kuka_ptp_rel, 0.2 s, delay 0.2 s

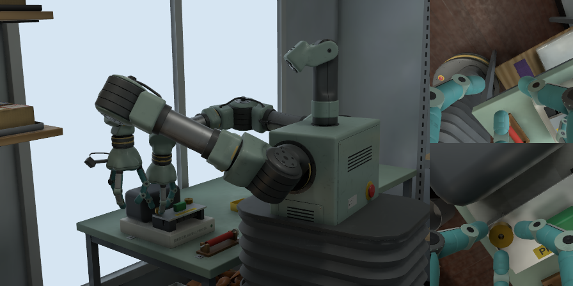R joints 99 6 -101 78 -122 100 21, 571 9 112, 19 -9 -98, -92 -36 -14, 33, tips 0 -24 146, 21 12 146, -21 12 147. L joints -53 146 52 98 -86 86 19, 506 213 196, 0 0 -100, 99 -10 0, 42, tips 0 29 147, 25 -14 147, -25 -14 147. Torso joints 306. Base. Camera -576 1279 658, 58 -79 -20, -81 -59 -3

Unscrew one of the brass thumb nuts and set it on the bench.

R: PTP_REL {A1 -1.86, A2 0.10, A3 2.83, A4 -0.01, A5 -3.99, A6 3.04, A7 22.90}
R: GRIP(32.8)
L: GRIP(42.0)
